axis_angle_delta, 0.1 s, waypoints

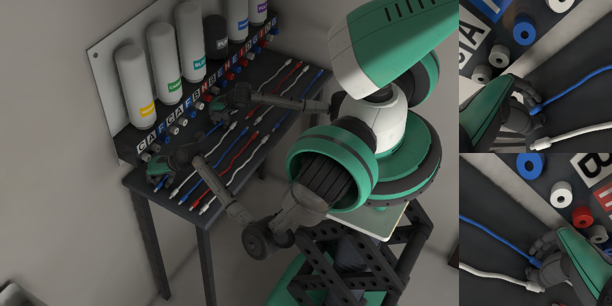R 571 -130 16, 1 -11 -99, 99 -13 3, 23, tips 15 28 124, 24 66 126, 6 66 125, -10 40 66, -21 39 60. L 574 194 17, 7 11 -99, -99 -15 -9, 22, tips 15 -28 124, 23 -65 125, 6 -65 126, -10 -40 66, -22 -39 60. Base. Camera -209 905 1241, 40 -55 -73, -83 -56 -3

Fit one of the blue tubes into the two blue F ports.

right position: 0.1 0.0 -0.1; rotation: -0.84 -0.53 0.12 0.2; gripper: 1.7; thumb: 0.0 0.5 0.0; index: 0.0 -0.5 0.0; middle: 0.0 -0.5 0.0; ring: 0.0 0.0 0.0; little: 0.0 0.0 0.1
left position: 0.1 0.0 -0.1; rotation: 0.58 -0.71 -0.39 0.1; gripper: 1.6; thumb: 0.0 -0.5 0.0; index: 0.0 0.4 0.0; middle: 0.0 0.6 -0.1; ring: 0.0 -0.1 0.0; little: 0.1 0.0 0.0
base: 0.0 0.1 0.0
